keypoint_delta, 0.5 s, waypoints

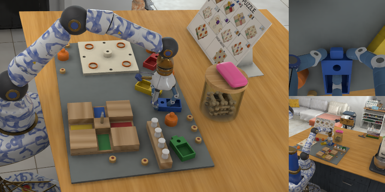R 159 1122 1308, 0 100 0, 49 0 87, 42, tips 0 -28 147, 24 13 147, -28 17 147. Base. Camera 1152, 6 64 77, 100 -9 0

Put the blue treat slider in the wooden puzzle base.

R500500500505500508495500491t500503498i492496498m506496498 B500500500
